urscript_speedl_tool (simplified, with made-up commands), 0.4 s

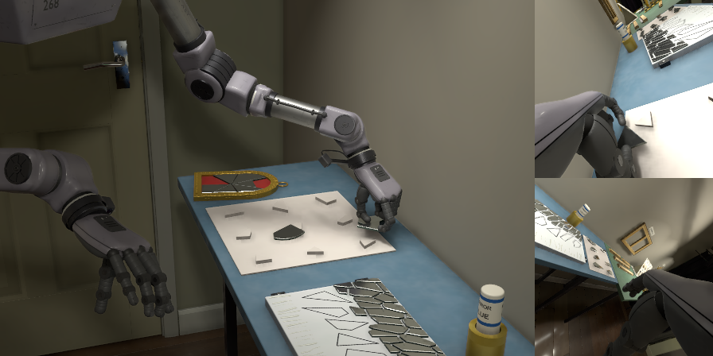R -198 567 893, 8 91 -41, 86 -27 -44, 96, tips 15 -12 123, 26 105 124, 5 106 125, -16 106 122, -40 102 103. L 231 711 1430, 1 100 0, -64 1 77, 19, tips 15 -23 109, 23 -69 110, 5 -44 69, -11 -41 61, -27 -39 55. Base. Camera 1539, 0 38 92, 100 1 0

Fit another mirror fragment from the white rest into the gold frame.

right: speedl(in_tool([0.000, 0.000, 0.000, 0.00, 0.00, 0.00]), a=5)
right: rq_move(0)
right: set_thumb([0.000, 0.000, 0.000])
right: set_index([0.000, 0.000, 0.000])
right: set_middle([0.000, 0.000, 0.000])
right: set_ring([0.000, 0.000, 0.000])
right: set_little([0.000, 0.000, 0.000])
left: speedl(in_tool([0.042, 0.201, -0.060, -0.01, 0.00, 0.63]), a=5)
left: rq_move(246)
left: set_thumb([0.002, -0.008, -0.002])
left: set_index([0.000, 0.005, -0.002])
left: set_middle([0.000, 0.000, -0.005])
left: set_ring([0.000, 0.000, -0.007])
left: set_little([0.000, 0.000, 0.000])
set_base([0.000, 0.000, 0.000])
